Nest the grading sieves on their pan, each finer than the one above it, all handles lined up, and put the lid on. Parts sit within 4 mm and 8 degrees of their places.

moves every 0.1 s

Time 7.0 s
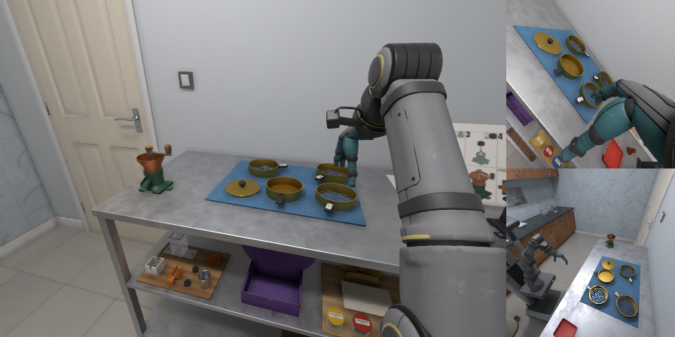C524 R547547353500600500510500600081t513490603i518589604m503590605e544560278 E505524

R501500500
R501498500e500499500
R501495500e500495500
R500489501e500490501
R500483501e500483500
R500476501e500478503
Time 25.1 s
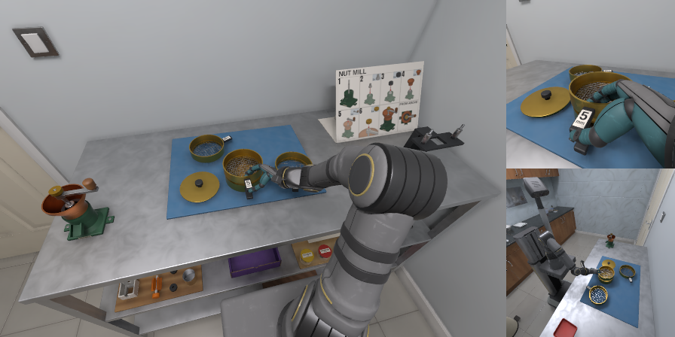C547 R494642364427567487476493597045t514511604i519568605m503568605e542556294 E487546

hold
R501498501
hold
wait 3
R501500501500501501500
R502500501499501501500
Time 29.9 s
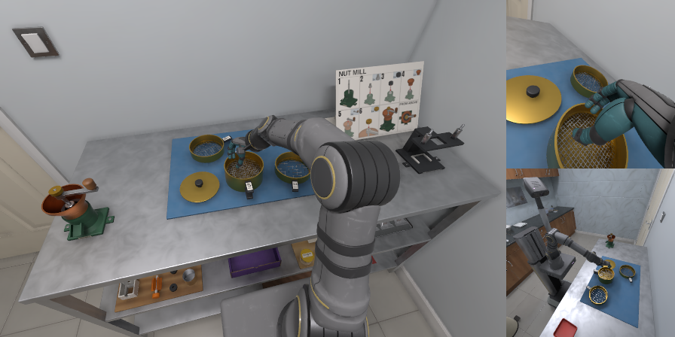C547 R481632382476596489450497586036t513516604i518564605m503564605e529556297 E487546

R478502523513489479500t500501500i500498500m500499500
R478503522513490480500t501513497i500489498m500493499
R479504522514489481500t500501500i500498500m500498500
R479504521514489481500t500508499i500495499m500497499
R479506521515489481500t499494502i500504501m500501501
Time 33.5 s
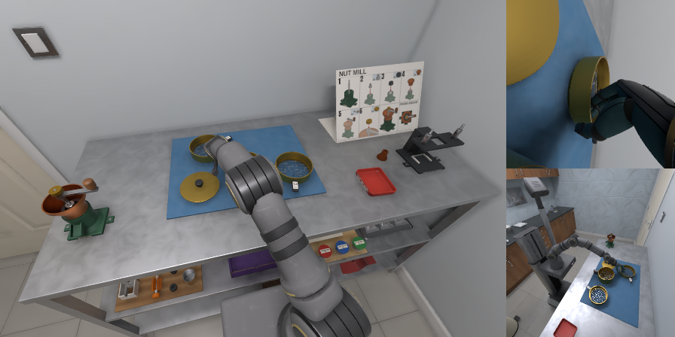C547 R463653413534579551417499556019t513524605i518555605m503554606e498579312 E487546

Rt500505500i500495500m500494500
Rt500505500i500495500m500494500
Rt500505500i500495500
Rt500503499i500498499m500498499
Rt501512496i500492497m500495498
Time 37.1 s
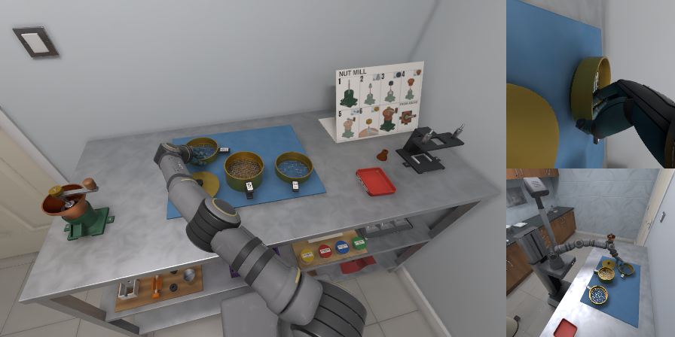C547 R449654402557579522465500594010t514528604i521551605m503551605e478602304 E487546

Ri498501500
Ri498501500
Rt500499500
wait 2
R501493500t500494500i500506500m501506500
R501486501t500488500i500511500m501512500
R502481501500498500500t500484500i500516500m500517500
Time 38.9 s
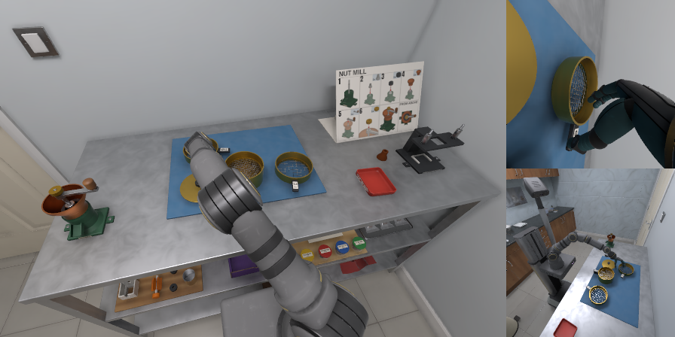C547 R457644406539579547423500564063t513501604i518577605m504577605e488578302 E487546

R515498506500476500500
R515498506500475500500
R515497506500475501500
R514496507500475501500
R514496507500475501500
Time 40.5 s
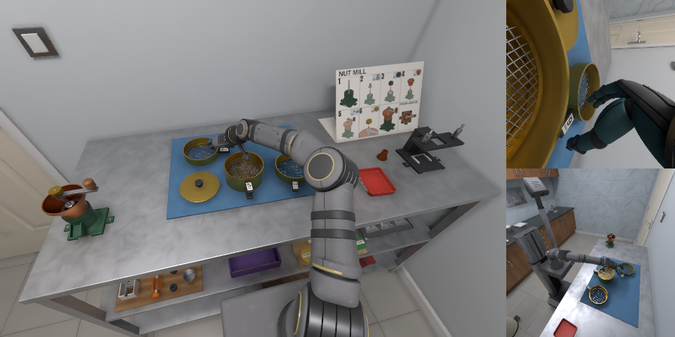C547 R467644412499579561400500498063t513501604i518577605m504577605e537585324 E487546

hold
hold
R499500499
hold
hold
R500500500
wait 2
R501503503499500500500
R501506506
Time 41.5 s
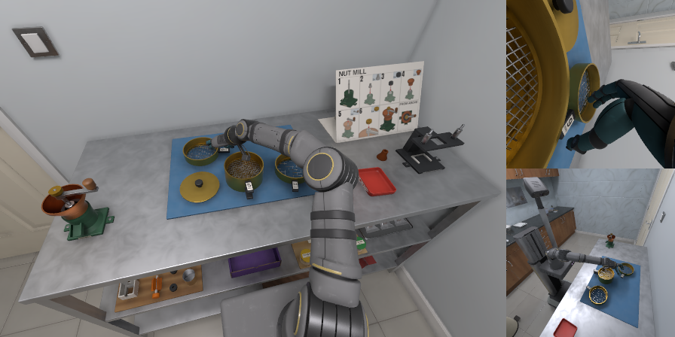C547 R467644412499579561400500498063t513501604i518577605m504577605e537585324 E487546

R500512511
R500518515498500500500
R500521515
R501522512t500504500i500497500m500497500
R501517507t500510500i500492500m500492500
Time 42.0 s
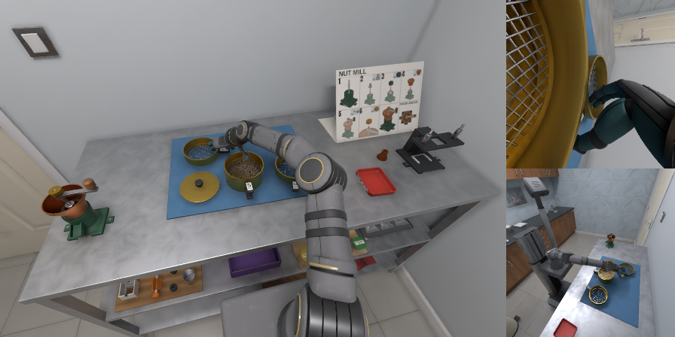C547 R467651417499580559400500498062t513502604i518577605m504577605e534592327 E487546

R501512503t500513500i500488500m500488500
R500506501t500513500i500488500m500488500
Rt500499500m500491500
Rt501516498i499491499m500496499
Rt503534492i499482496m500491497
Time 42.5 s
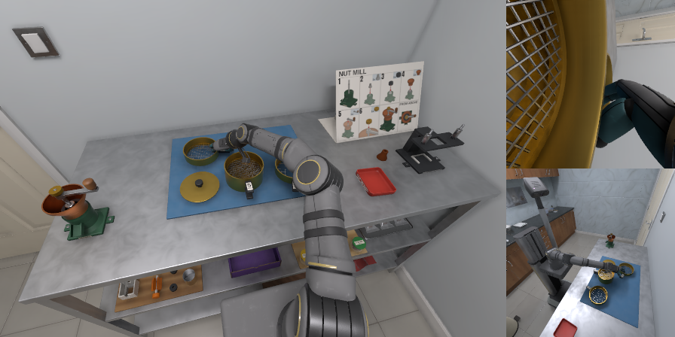C547 R467654418499580560400500498048t512507604i518567606m504568606e533595328 E487546

Rt505547483i499474493m500488496
Rt505545484m500486496
Rt506545483i500471492m500484496
Rm500483496
R501499501
R501494500
R502485498499502500500
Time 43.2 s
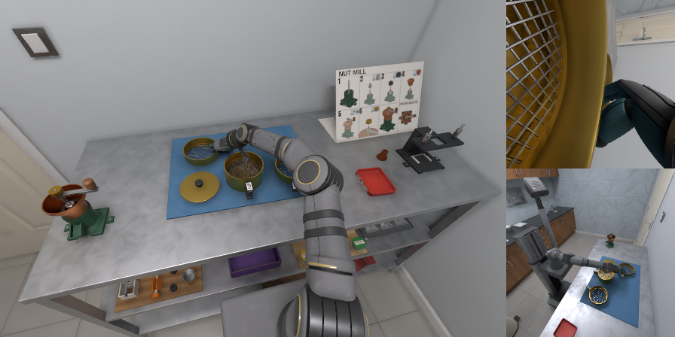C547 R467653418499580560400500498045t513511605i518567605m503569605e533594328 E487546

R504473493500505500500
R507464485500511501500
R510461476500516501500
R513463470500521501500
R514468467500524500500
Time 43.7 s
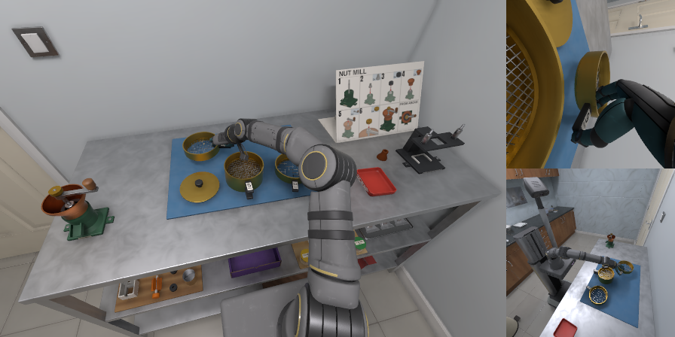C547 R470642412508580559401500513045t511511604i519567605m504569605e533578320 E487546

R515472466500525500500
R516476466500525500500
R517477467500525501500
R517479467500526501500
R516480467500526501500
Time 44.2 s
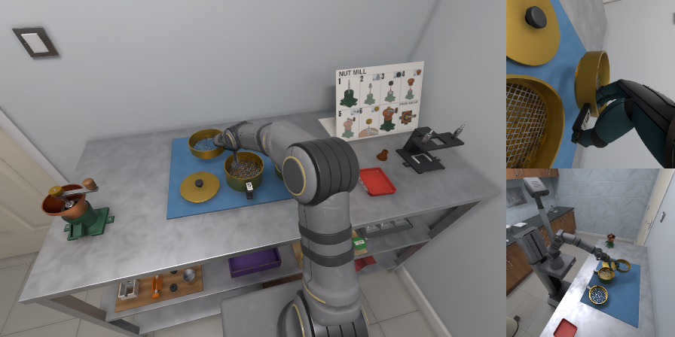C547 R477633399527580553410501545045t511511604i519567605m504569605e520559301 E487546

R516481467500526501500
R516483468500526501500t508544482
R516485468500526501500
R516487468501526500500e477495459
R516488468501526500500e481497463
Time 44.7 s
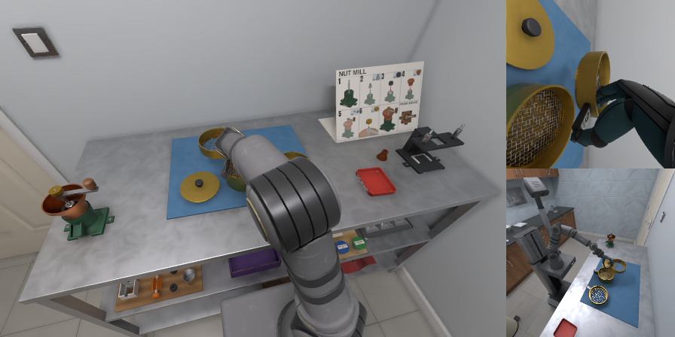C547 R483628385543581540431501572045t513511604i519568606m504569605e508554283 E487546

R516491468501525499500
R516493468501525499500
R516497469501525499500
R516500470501525499500
R514505473501523499500
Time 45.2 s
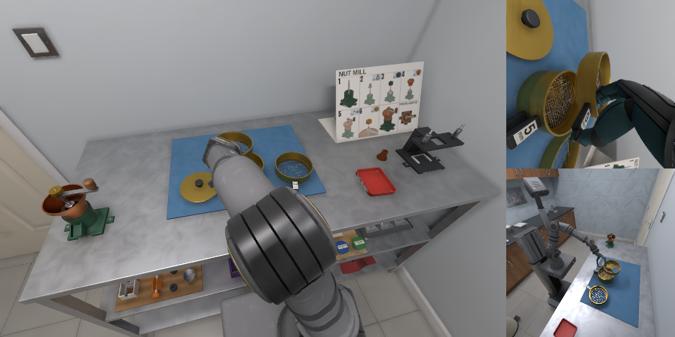C547 R490626372554581524459501591045t513511604i519568606m504569605e504554272 E487546

R512511477501519499500
R509514483501514499500
R506515489501509499500
R504512494
hold
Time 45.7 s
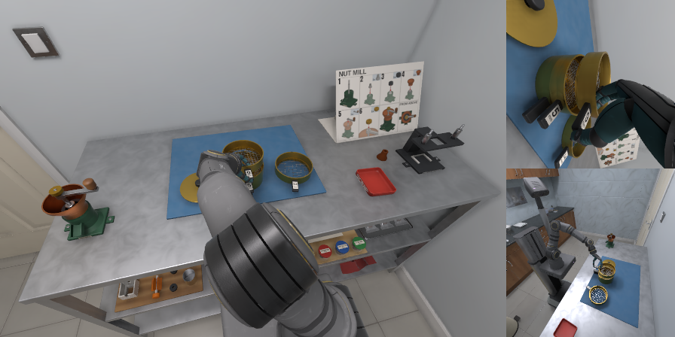C547 R494631365558580513477501597045t513511604i519568606m504569605e499556269 E487546

hold
hold
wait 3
R501499502501500501500
hold
R501498502
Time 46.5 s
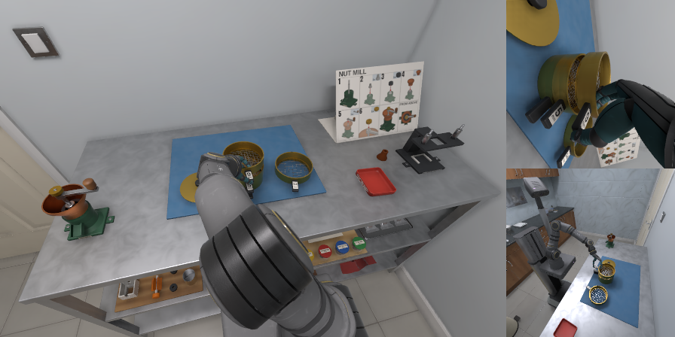C547 R494632365558580513478500597045t513511604i519568606m504569605e499556269 E487546

hold
hold
hold
hold
R499500499502501499500
R498501498502503498500
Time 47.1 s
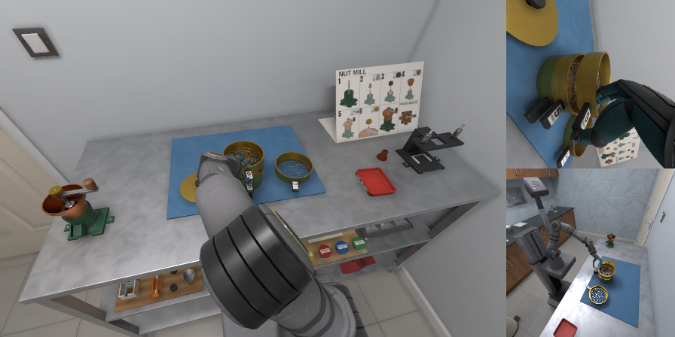C547 R494632365558580513478500597045t513511604i519568606m504569605e499556269 E487546

R498503498
R498504499502502498500
R500506500t507544482i497470491
R500507500
R500508500
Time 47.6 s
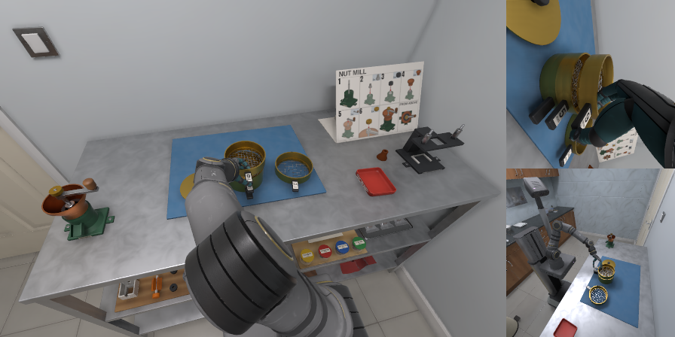C547 R493634364561578513480499598044t516511604i515568605m503568605e495558268 E487546

R500508500
R500507500
R501506501t502544483
hold
Rt500544483
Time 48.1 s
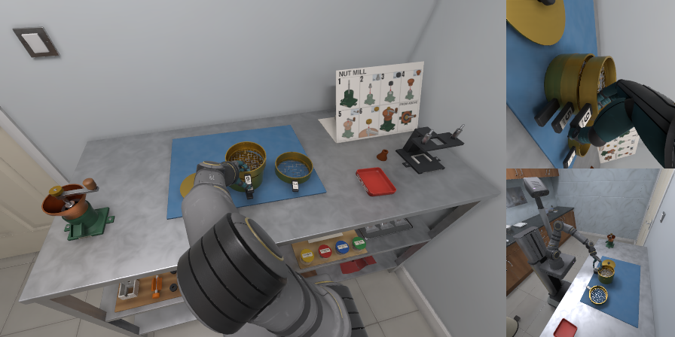C547 R493637364561578513480499598044t517511604i514568605m502568605e493559268 E487546

hold
hold
R501497500t500544483
R501495500
R501493500
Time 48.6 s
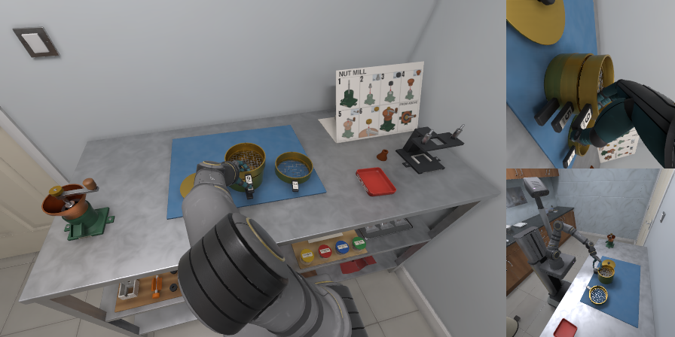C547 R493636364561578513480499598044t513511604i514568605m502569605e493559268 E487546

R502492501
R502492501
R502492500
hold
hold
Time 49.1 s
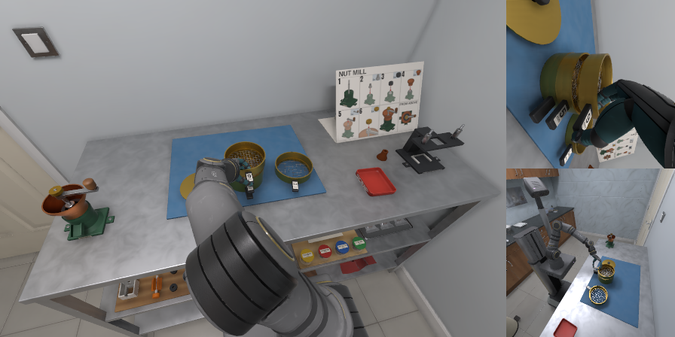C547 R494634364560579513480499598045t511511604i515568605m503569606e495558268 E487546

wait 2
R499500501
R498501501t504543483i503470491
R498502500
R498502500
Ri498471492m500482495
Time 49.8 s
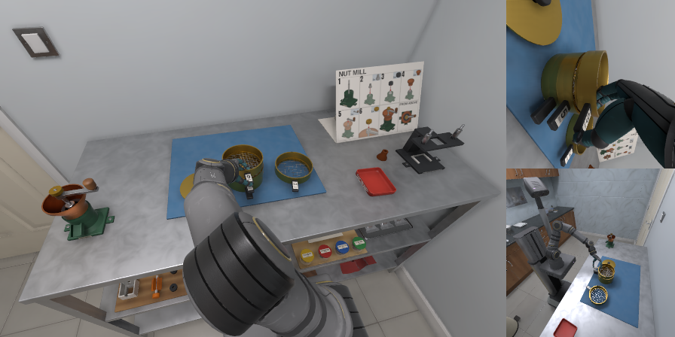C547 R493635364561578513480499598045t509511604i520567605m504570606e495558268 E487546

hold
hold
hold
R502499502t508544484
R503499503
R504500503
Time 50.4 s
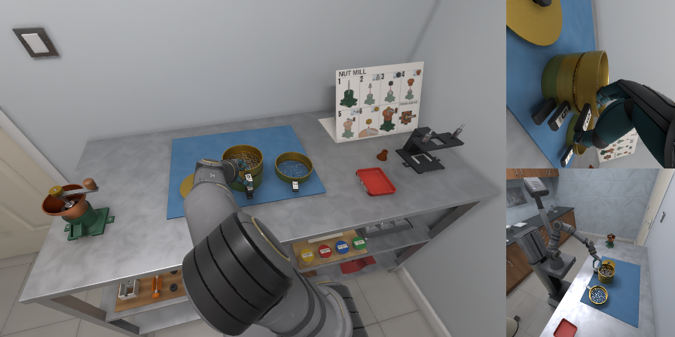C547 R493635364561579513480499598045t509511604i518567605m504570606e494558268 E487546

R504501503
R502502501502501500500t509544483
R501503500502502500500
R499504499503502499500
R498504499503502499500
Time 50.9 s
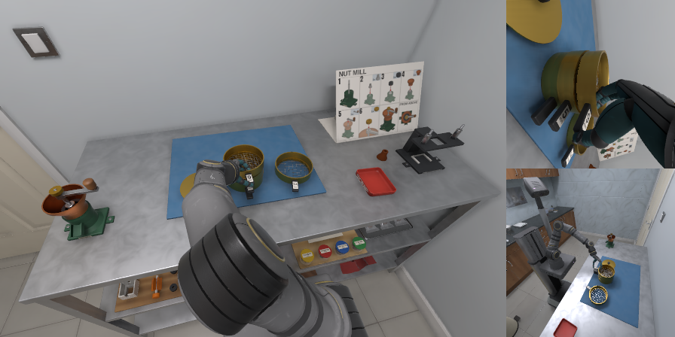C547 R494636365561578513482498598045t510511604i518567605m504570606e493559268 E487546

R498504499503502499500
R498504500503502499500t509544483
hold
R500501500
hold
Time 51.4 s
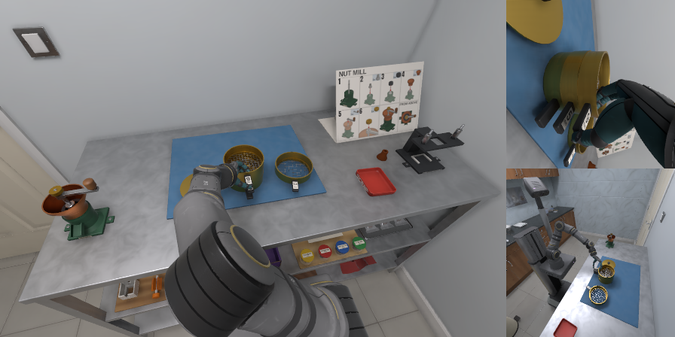C547 R493637364562577514484495599045t511511604i518567605m504569606e490562267 E487546

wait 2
R501500501t504524495i499485497m499491498
Rt499500500i500499500m500499500
R501500501500501500500t500499500i500501500m500501500
Rt500499500i500502500m500502500
Rt501499500i500502500m500502500
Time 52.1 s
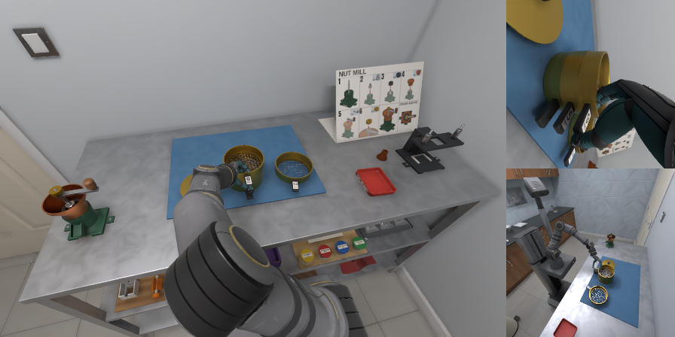C547 R493638364562577514484495599050t510508604i518569605m504571606e490562267 E487546

Rt501498500i500503500m500503500
Rt502491499i500508500m500508500
Rt502494500i500506500m500506500
Rt501498500i500502500m499503500
Ri500498500m499498500
Rt500503501m499496500
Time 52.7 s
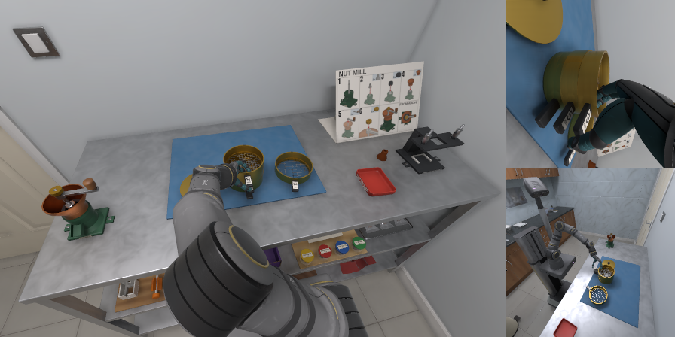C547 R493638364563577514484495599061t512503604i518575606m504577606e489562267 E487546

hold
R501497500t500498500i500503500m500502500
R501491500
R505484501
R512476503500501500500
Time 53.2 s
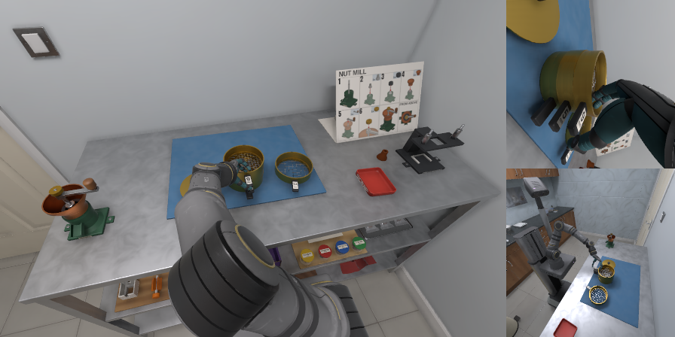C547 R493635364563577514484495599063t512502604i518577606m503577606e491561267 E487546

R525476507499504500500
R541480511498507499500
R553490514498509499500
R561500515498510498500
R562511515498510498500
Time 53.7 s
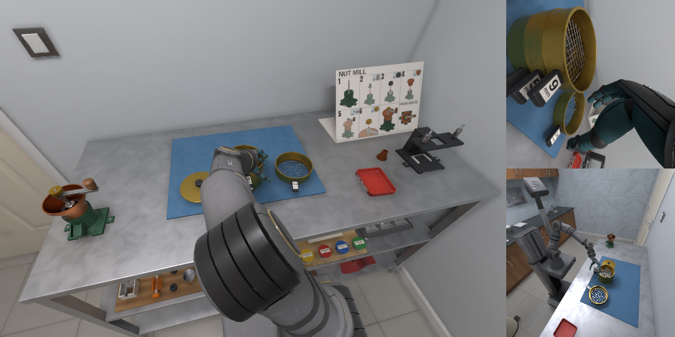C547 R510629368564576506494497600063t512501604i518577606m503578606e497557270 E487546

R559522515498510499500
R551530513498508499500
R540535510498506499500
R527533507499504499500
R515528503
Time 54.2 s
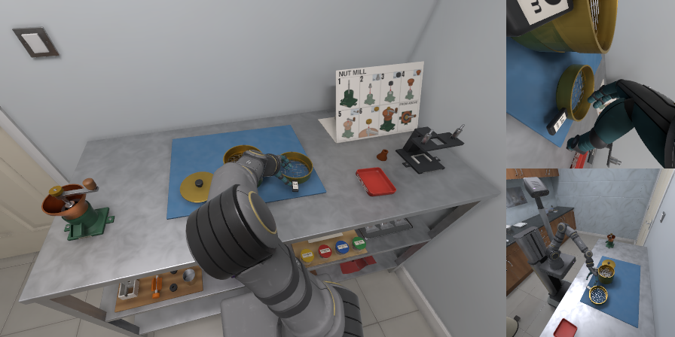C547 R527641372566575498504500600063t512501604i518577606m503578606e492562280 E487546

R507519502
hold
hold
hold
hold
R503503500
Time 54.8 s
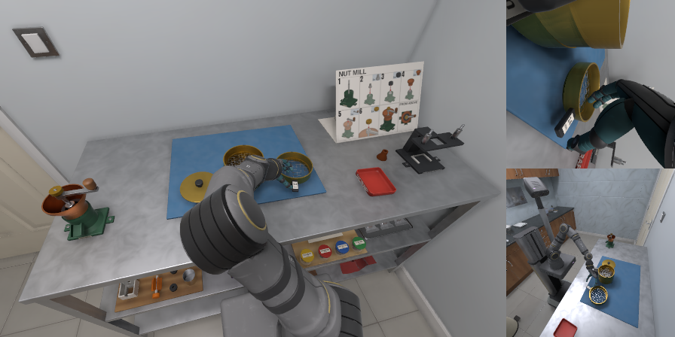C547 R528645372566575497504500600063t512501604i518577606m503578606e489565282 E487546

R507506500
R512512500
R515518500
R515521500499500501500
R512521500t501503500i500498500m500498500
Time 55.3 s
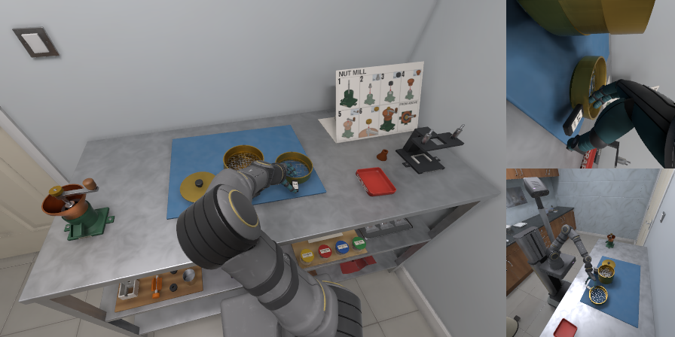C547 R533650372566575497504500600063t512501604i518577606m503578606e487568285 E487546

R508516500t501509500i500493500m500492500
R504512500t500513500i500489500m500489500
Rt500512500i500489500m500488500
R501503500t500511500i500489500m500491500
Rt502515498i499492499m500495498
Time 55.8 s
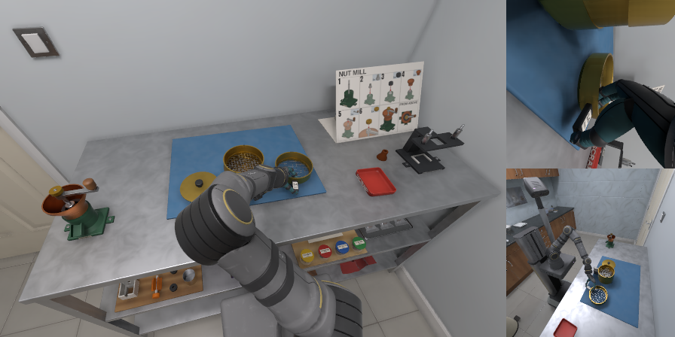C547 R534654372565576497504500600047t512509605i518568606m503569606e485571287 E487546

Rt503531493i499482497m501490497
R501501500500500500500t505544484i499473493m501485495
R501501500
Rt505544483i500470491m500482495
Rt505543483
hold
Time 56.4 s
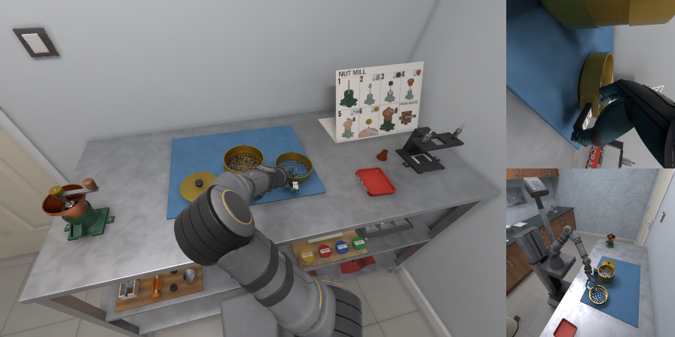C547 R534654372566575497504500600045t512512605i518568605m503570605e485571287 E487546

hold
R501498500
R501494500
R500485500
R499472500
R497458500500499500500
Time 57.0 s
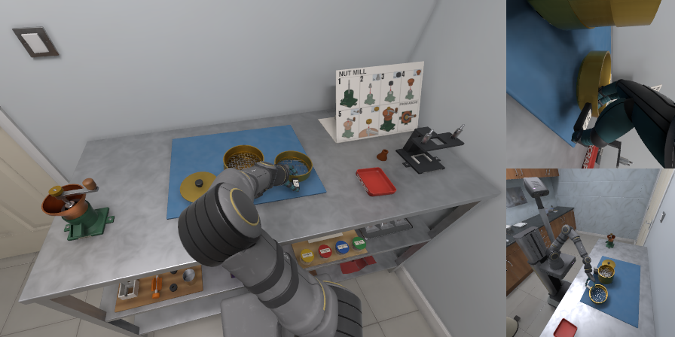C547 R534651372566575497504501600045t511511605i519568605m504570605e487568285 E487546

R495445500
R490438498501498500500t508544483i498472492
R483435497501497500500
R474439494501495500500
R463446493500493500500
